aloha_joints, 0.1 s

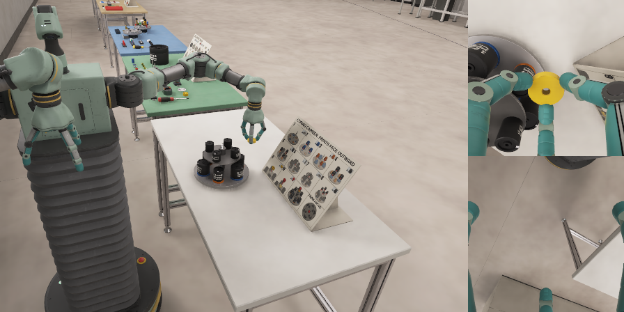R joints 109 15 -75 105 -113 129 139, 384 -8 377, 0 0 -100, 0 100 0, 142, tips 0 -82 147, 71 41 147, -71 41 147. L joints 81 123 -93 89 -113 94 24, 79 726 149, 0 1 -100, 5 100 1, 34, tips 0 25 146, 21 -13 146, -21 -12 146. Torso joints 438. Base. Camera 1269 84 866, -78 36 -52, 40 92 5
[1.413, 2.146, -1.631, 1.548, -1.978, 1.639, 0.420, 0.24, 0.000, 0.025, 0.146, 0.021, -0.013, 0.146, -0.021, -0.012, 0.146, 1.910, 0.257, -1.316, 1.825, -1.970, 2.260, 2.418, 1.00, 0.000, -0.082, 0.147, 0.071, 0.041, 0.147, -0.071, 0.041, 0.147, 0.438, 0.000, 0.000, 0.000]

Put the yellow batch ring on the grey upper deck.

[1.406, 2.254, -1.549, 1.873, -2.032, 1.719, 0.638, 0.13, 0.000, 0.010, 0.140, 0.002, -0.001, 0.136, -0.002, -0.001, 0.136, 1.900, 0.258, -1.317, 1.834, -1.975, 2.254, 2.427, 1.00, 0.000, -0.082, 0.147, 0.071, 0.041, 0.147, -0.071, 0.041, 0.147, 0.442, 0.000, 0.000, 0.000]
